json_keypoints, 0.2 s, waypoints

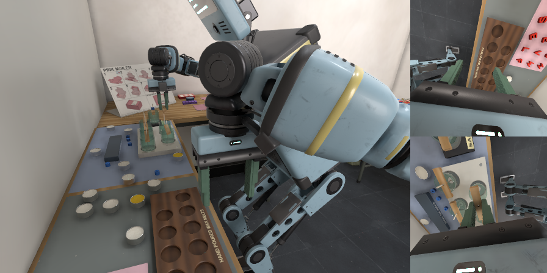R 378 -286 137, 0 0 -100, -100 -1 0, 15. L 344 390 163, 0 0 -100, 100 -1 0, 70. Base. Camera 467 688 408, -25 -88 -40, -96 28 -2
{"right": {"points": [378.4, -286.6, 257.4, 395.8, -286.3, 137.3, 360.5, -286.6, 137.4]}, "left": {"points": [343.8, 389.6, 283.3, 388.5, 389.3, 163.3, 298.8, 389.9, 163.4]}, "base": [0.0, 0.0, 0.000]}

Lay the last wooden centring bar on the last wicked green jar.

{"right": {"points": [379.3, -287.6, 251.4, 392.7, -287.4, 131.3, 365.4, -287.6, 131.4]}, "left": {"points": [343.9, 389.6, 283.4, 388.6, 389.3, 163.3, 298.9, 389.9, 163.4]}}
